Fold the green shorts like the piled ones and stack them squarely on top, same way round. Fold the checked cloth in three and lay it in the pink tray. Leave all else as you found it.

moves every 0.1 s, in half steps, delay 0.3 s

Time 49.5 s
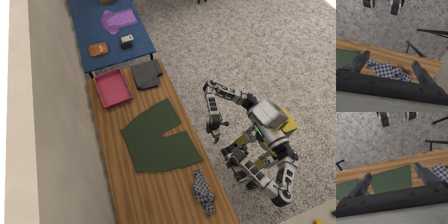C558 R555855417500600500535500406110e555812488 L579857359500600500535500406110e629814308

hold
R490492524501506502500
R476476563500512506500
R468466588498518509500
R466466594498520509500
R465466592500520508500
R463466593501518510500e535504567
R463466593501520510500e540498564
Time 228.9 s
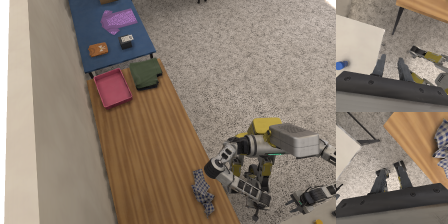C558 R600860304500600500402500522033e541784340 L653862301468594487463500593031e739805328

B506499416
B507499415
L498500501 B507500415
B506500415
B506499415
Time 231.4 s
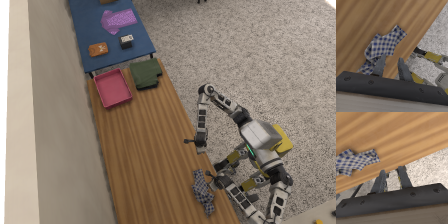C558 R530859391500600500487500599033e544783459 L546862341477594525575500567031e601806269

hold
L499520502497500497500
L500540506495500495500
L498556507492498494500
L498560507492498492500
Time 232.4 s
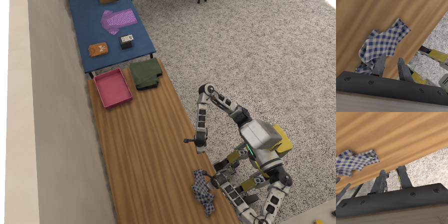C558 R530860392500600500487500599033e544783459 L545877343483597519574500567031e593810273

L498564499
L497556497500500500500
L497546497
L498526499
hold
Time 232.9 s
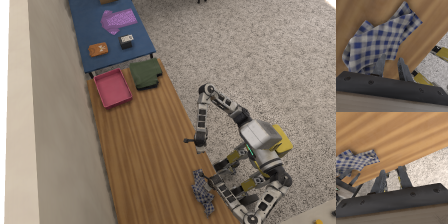C558 R530860392500600500487500599033e544784459 L545896343489599513574500567031e586817278

L500500500
hold
hold
hold
hold
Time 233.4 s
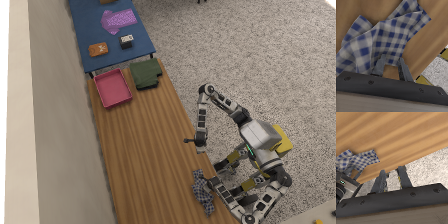C558 R530860392500600500487500599033e544784459 L545902343488599513574500567031e585821278

L501502502
hold
L498504501
hold
L500502500
L501502502
L501504502
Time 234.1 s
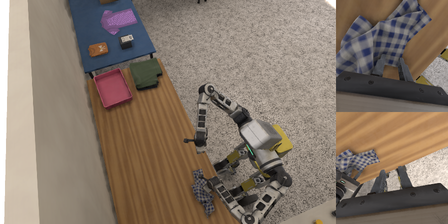C558 R530860392500600500487500599033e544784459 L544902343488599513574500567031e585821278

hold
L500502500
L500502500
L500504500
hold
hold
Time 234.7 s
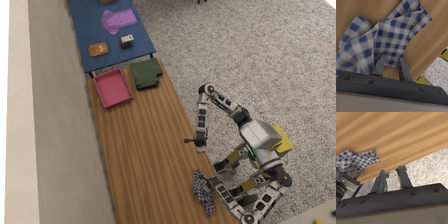C558 R530860392500600500487500599033e544784459 L544903343488599513574500567031e585822278

hold
hold
L498502501
L498504501
hold
L500506500
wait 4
L500504500500500500494
L498504499
L498506499500500500494
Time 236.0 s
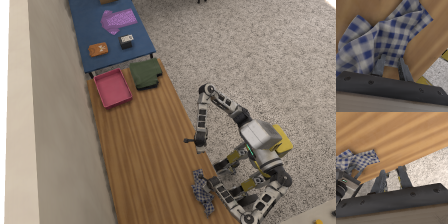C558 R530860392500600500487500599033e544784459 L544904343488599513574500567031e585822279

L497506497
L496506495500500500494
L494506493
L495506495500500500495
L496506495
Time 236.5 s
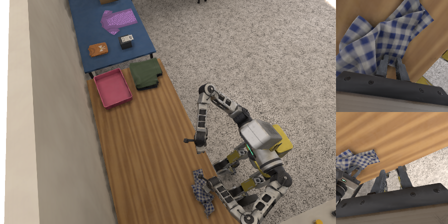C558 R530860392500600500487500599033e544784459 L544904343488598513574500567020e585822279

L496506495500500500497
L494506493
L496506493499500498497
L496506495
hold
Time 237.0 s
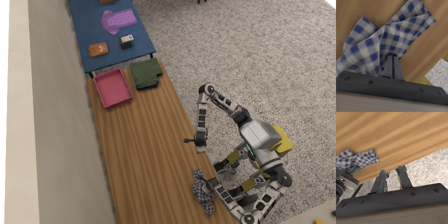C558 R530860392500600500487500599033e544784459 L543904342488598513574500567002e585822278

L499506498500500500504
hold
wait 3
R503516489 L501498498505500505490
R506532478500498500500 L501490496508502508500
R510542468 L503484495513506511500
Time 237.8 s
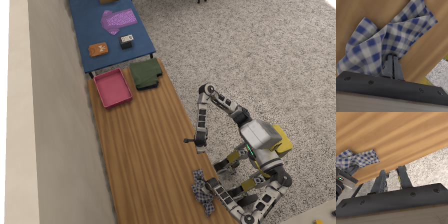C558 R530860392500600500487500599033e544784459 L542904341489599513574500567002e585822278

R509546466 L501478498514508513500
R511552466500498500500 L501478496516506514500
R511556464 L501478496516506514500
R511560464500498500500 L503478495516506512500
R511562464 L501478496513508511500
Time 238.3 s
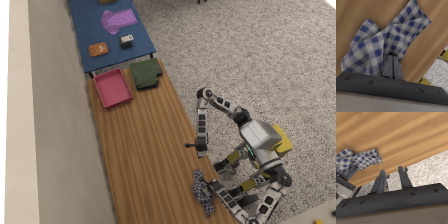C558 R532868386500600500486500599033e540785452 L542901340482596522576500565002e591823273

R509564464498498501500 L500482494513508509500
R508562467e486526448 L500484494510506508500
R507558471 L498486494510506508500
R507554473500498500500e485538461 L497486497510506508500
R506548478e483548476 L497490497510506506500
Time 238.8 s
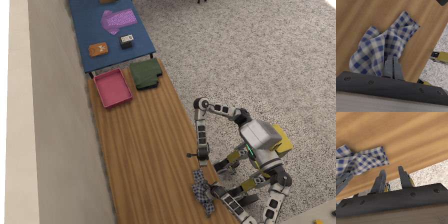C558 R535884376500600500485500599033e535792438 L542895339473589536580500560002e601824266

R505540482 L499494498507504504500
R503524489 L499496498
hold
hold
hold
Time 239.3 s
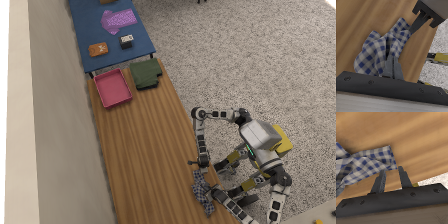C558 R537898370500600500484500599033e531802428 L542892338470584545583500556002e606825263

L490496494500502500500
L481492491500506500500
L474488487500506500500
L471486483500506500500
L468484482501508502500
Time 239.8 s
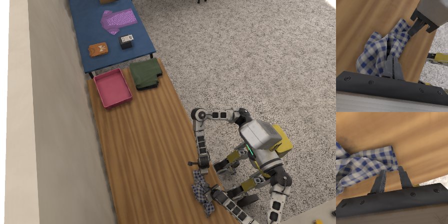C558 R537899369500600500484500599033e531802428 L541891337470584545584500555002e607825263

L466484482501508502500e488494508
L466484482500506500500
L468484482500506500500
L473488485500506500500
L478490487500504500500
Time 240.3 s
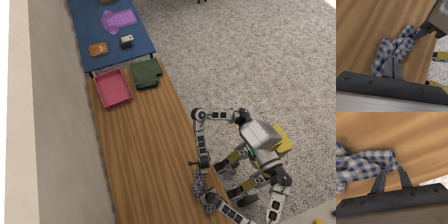C558 R537899369500600500484500599033e531802428 L532887332473584547587500549002e604824264

L486494494
L495498497500502500500
hold
hold
R507496502
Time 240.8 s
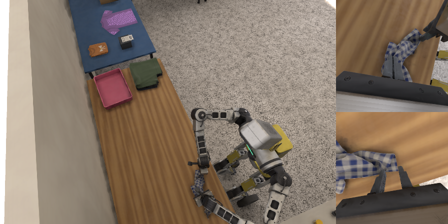C558 R537899369500600500484500599033e531802428 L526884329475584548589500546002e601824266

R516492506500502500500
R520494505 L496498499
R520498505500502500500 L491498496
R519504503 L488498495
R518510499 L488498495
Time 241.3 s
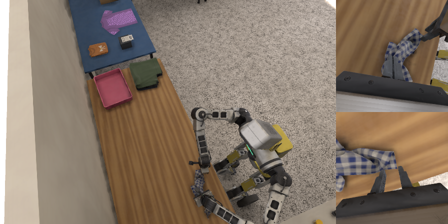C558 R539898370500600500484500599033e531801428 L527884329475584549589500546002e601824266

R514514496 L488498495
R507516496 L489498497
R496516495 L493498498
R488514493
R482508495
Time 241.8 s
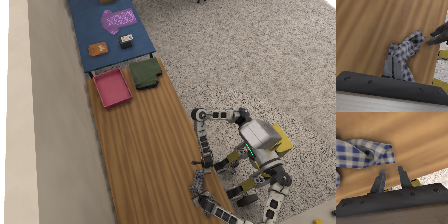C558 R543900370500600500485500599033e531801426 L523884328475584549589500546002e600824267

R481504497
R479502498
R481500497
R487500497
hold
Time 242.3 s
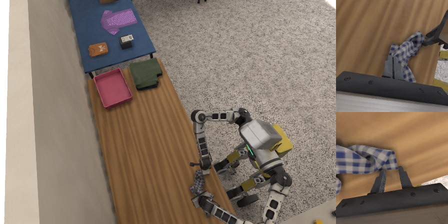C558 R540902368500600500485500599033e531804425 L523883328475584549589500546002e599824267

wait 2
R499502498
R500506492
R501510489
R500508494498502501500
R499508498
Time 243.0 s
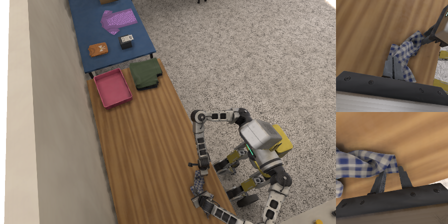C558 R537903368500600500485500599033e530805425 L523883328475584549589500546002e599824267

R500508500500500500500
hold
L500502500
hold
R501506502
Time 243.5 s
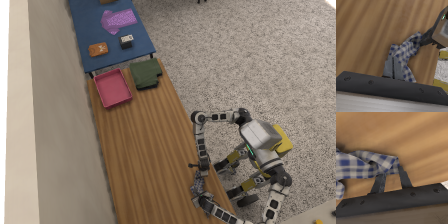C558 R537904366500600499486500599033e530806424 L523883328475584549589500546002e599824267

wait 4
R500506500500500500494
hold
R501506498500500500494
R501506496500500500494
R501506496500498500494
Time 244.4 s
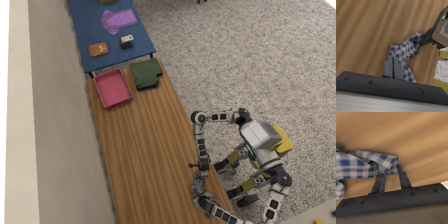C558 R537904366500600499486501599027e530806424 L523883328475584549589500546002e599825267

R501506496500498500494
R501506496499500498494
R503506495499500498494
R503506495
R502506493502500499497
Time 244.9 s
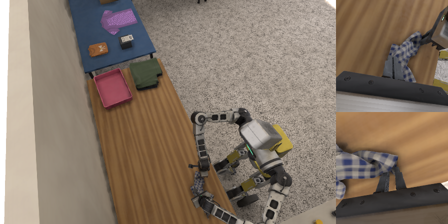C558 R537904365499600499485501599013e530806423 L523883328475584549589500546002e599825267

hold
R501506496500500500497
hold
hold
hold
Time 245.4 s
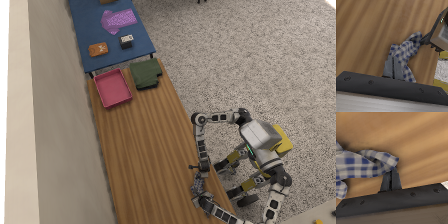C558 R538904364500600500486500599000e531806422 L523883328475584549589500546002e599825267

hold
R500500500
R500496500
R500496500
R500496500
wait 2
R498500494500506500540
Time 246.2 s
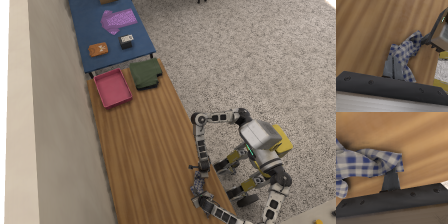C558 R538903364500600500486500599000e531806422 L523883328475584549589500546002e599825267

R497498488500514500540
R496498486500516500540
R496498486502516499512
R497498488502518499500
R497498488500516500500
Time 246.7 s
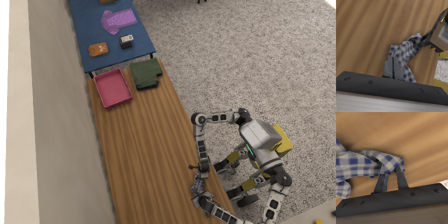C558 R537903363500600500490500600037e531806421 L523883328475584549589500546002e599824267

R498498492500510500500
hold
hold
hold
hold
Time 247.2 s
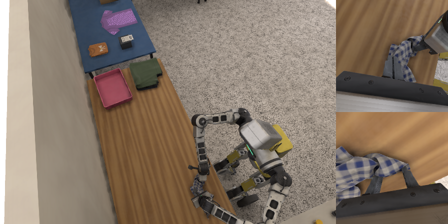C558 R536902360500600501504499600049e531806419 L523883328475584549589500546002e599824267

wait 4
R501502502500496500500
R502508508498486501500
R503512512498480501500
R503510510500486500500
R501508504
R501510502
hold
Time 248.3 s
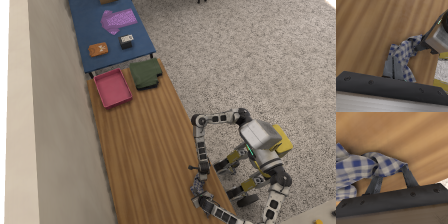C558 R537904361500600500496500600049e531807420 L523883328475584549589500546002e599825267

hold
R501508502
hold
R501506502
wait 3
L494490493498498499500
L491482488
L490478486495500497500
